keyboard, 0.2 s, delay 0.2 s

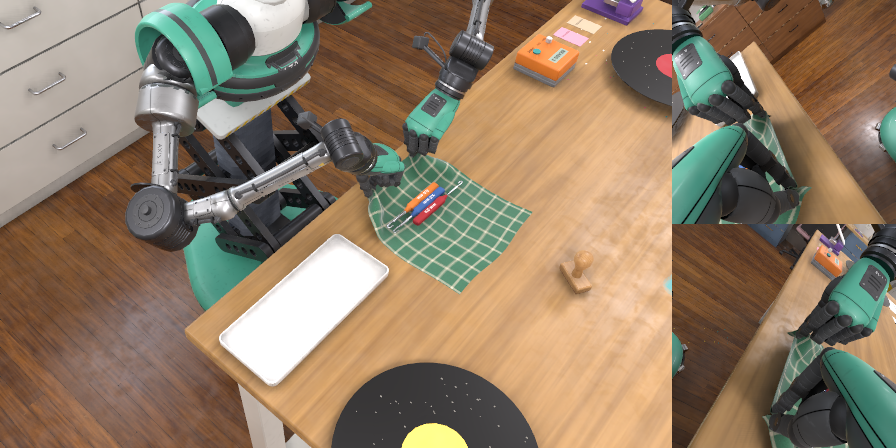R 70 924 865, -2 100 1, 70 1 71, 0, tips 14 39 125, 16 52 126, 6 44 69, -10 40 62, -21 40 56. L 162 925 969, -3 100 4, 69 -1 73, 0, tips 14 -39 125, 17 -53 126, 6 -44 68, -10 -40 60, -21 -40 54. Base. Camera 1773, 0 77 64, 100 0 0

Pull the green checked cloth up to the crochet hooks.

R> d22 r3 s21 i4 j5 middle 0 0 -1 ring 0 0 -1 little -1 1 -1 L> d23 r4 s22 i4 j5 middle 0 -1 -1 ring 0 0 -1
